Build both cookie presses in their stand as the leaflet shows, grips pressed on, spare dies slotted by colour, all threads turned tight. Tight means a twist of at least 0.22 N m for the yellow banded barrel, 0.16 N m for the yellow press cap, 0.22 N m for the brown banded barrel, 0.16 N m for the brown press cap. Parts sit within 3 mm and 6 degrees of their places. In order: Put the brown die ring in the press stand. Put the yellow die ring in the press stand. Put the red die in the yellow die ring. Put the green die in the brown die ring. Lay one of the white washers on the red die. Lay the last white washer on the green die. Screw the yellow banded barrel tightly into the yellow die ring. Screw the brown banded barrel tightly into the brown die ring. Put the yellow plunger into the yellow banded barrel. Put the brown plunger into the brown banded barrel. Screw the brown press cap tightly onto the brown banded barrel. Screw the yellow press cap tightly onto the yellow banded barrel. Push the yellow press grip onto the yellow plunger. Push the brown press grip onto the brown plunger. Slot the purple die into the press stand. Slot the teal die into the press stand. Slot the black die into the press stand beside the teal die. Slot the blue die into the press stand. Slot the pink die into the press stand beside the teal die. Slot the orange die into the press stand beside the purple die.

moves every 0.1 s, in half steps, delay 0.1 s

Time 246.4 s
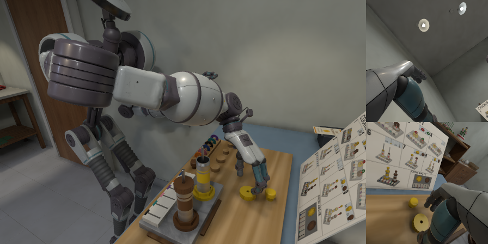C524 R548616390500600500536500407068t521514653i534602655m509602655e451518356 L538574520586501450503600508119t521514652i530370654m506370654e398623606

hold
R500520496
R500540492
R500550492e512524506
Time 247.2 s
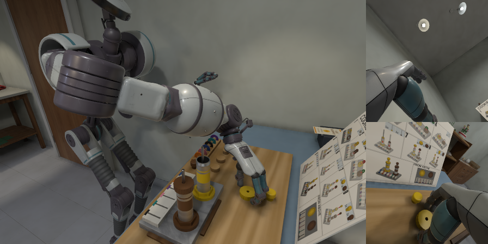C524 R549626389500600500536500407061t521517653i534599655m509599655e453523357 L538574520586501450503600508119t521514652i530370654m506370654e398623606

Rt500504500i500495500m500495500
Rt500504500i500495500m500494500
Ri500494500m500495500
Rt500504500i500494500m500495500
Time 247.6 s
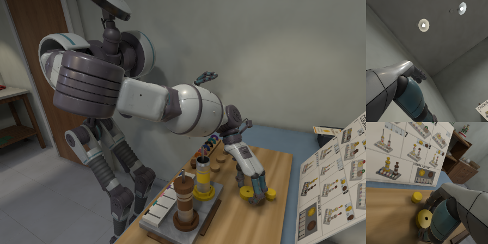C524 R548627389500600500536500407050t521522653i534593655m509592655e452523356 L538574520586501450503600508119t521514652i530370654m506370654e398623606

Rt500499500i500494500m500494500
Rt500501500i500499500m500499500
Rt501507499i500497499m500498499
R502498500t501515498i499496499m500497498
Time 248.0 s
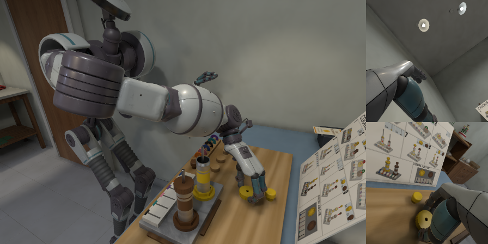C524 R548626389500600500536500407048t521520653i534589655m509589655e452523356 L538574520586501450503600508119t521514652i530370654m506370654e398623606

R500486500500492500500t501517497i499493498m500494497
R500470500500484500500
R500462500500472500500t501516497i499491498m500492498
R500462500500464500500e465466481
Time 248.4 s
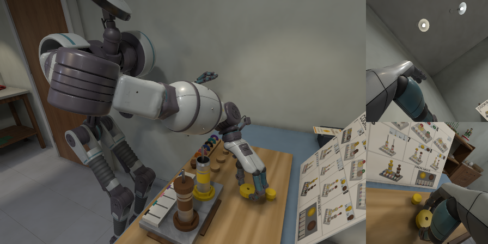C524 R549623389500600500543500410045t521524653i534589654m509589654e451522355 L538574520586501450503600508119t521514652i530370654m506370654e398623606

R498464498500460500500e459466478
R500464500500460500500e461468480
R500466500500460500500
R500464500502460500500
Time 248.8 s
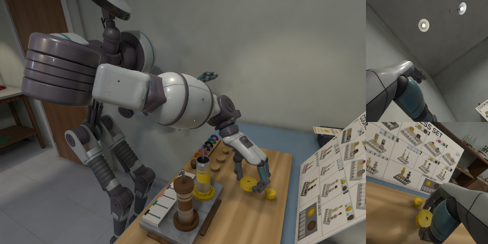C524 R548615389500600499566500425045t521524653i534589654m509589654e444515352 L538574520586501450503600508119t521514652i530370654m506370654e398623606

R498462498502460500500
R498464498502460500500e457478482
R498464500502460500500e459474484
R498464500502460500500e461474486
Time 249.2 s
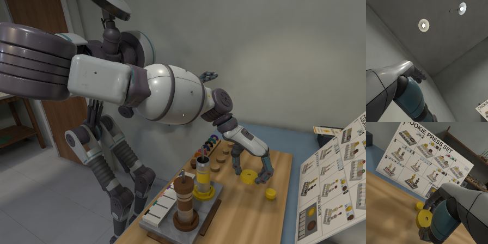C524 R548608389500600500585500447045t521524653i534589654m509589654e435511348 L538574520586501450503600508119t521514652i530370654m506370654e398623606

R496464500500462500500e462476488
R494464498500462500500e462478490
R492466500502460500500e464480491
R492466500502460500500e466476493
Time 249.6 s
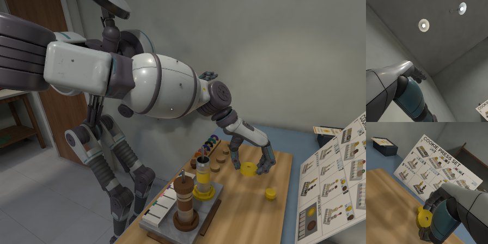C524 R547601389500600499596500473045t521524653i534589654m509589654e428506346 L538574520586501450503600508119t521514652i530370654m506370654e397622606

R492464500502460500500
R492464500502460500500
R490464500502460500500
R488466500502460500500t502516498
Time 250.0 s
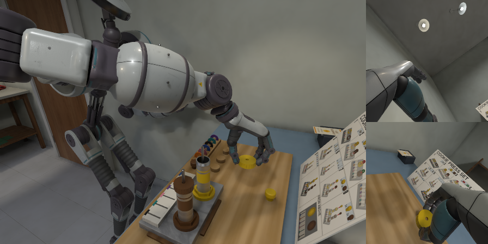C524 R546593389501600500600499502045t521524653i534589654m509589654e422501344 L538574520586501450503600508119t521514652i530370654m506370654e398623606

R486466499502460502500
R484468499500460502500e482500495
R484470501500460502500e482508493
R482470501502460500500e482520491
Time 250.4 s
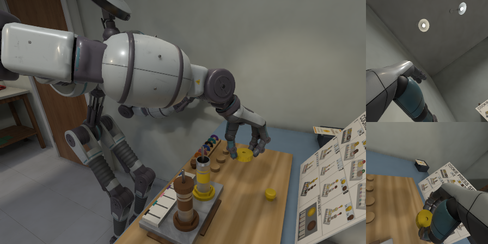C524 R543586389500600499595500530045t521524653i534589654m509589654e417500343 L538574520586501450503600508119t521514652i530370654m506370654e398623606

R478472499502460502500
R476474499502460502500
R476474501502460502500
R474478501502460502500
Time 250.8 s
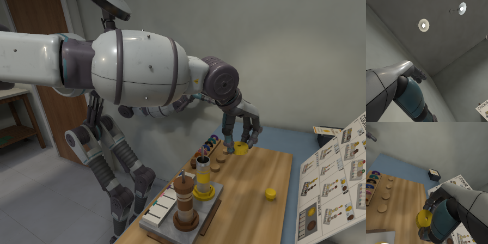C524 R538580389501600500583500555045t521524653i534589654m509589654e413505341 L538574520586501450503600508119t521514652i530370654m506370654e398623606

R470480501500460502500e494518496
R470482501500460502500e498510498
R468484501502460502500
R468486501502462502500
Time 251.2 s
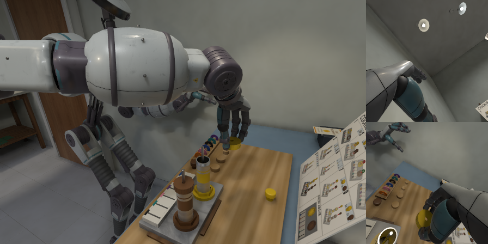C524 R533576390501600500564500577045t521524653i534589654m509589654e411508340 L538574520586501450503600508119t521514652i530370654m506370654e398623606

R468490499500462502500
R468490501500462502500
R466490503500460502500e506502500
R466490503500460504500
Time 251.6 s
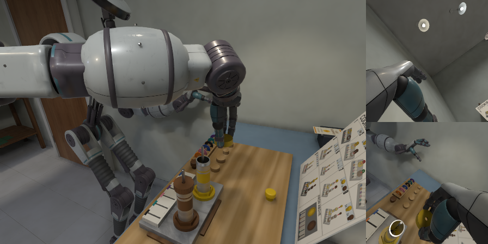C524 R526573390502600500541499591045t521524653i534589654m509589654e411512340 L538574520586501450503600508119t521514652i530370654m506370654e398623606

R466490501500460504500
R466488501500460502500
R464492499500460502500e512500502
R462492500498460502500e510498502
